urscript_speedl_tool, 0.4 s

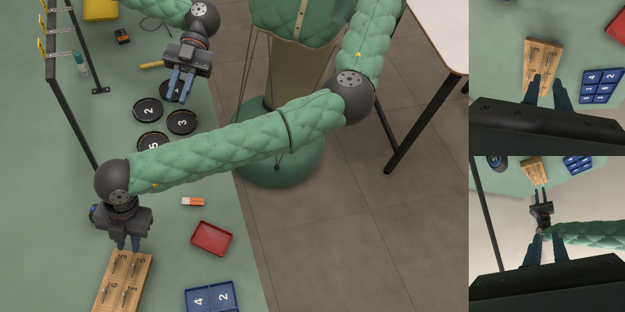R -108 682 597, -26 31 -92, 97 5 -25, 20. L -210 863 309, -5 96 -26, 98 0 -18, 24. Camera 1853, 3 84 54, 100 -4 0

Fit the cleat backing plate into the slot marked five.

speedl(in_tool([0.000, 0.000, 0.001, 0.00, 0.00, 0.00]), a=5) # right
rq_move(209) # right
speedl(in_tool([-0.002, 0.002, -0.004, 0.00, 0.00, 0.00]), a=5) # left
rq_move(199) # left
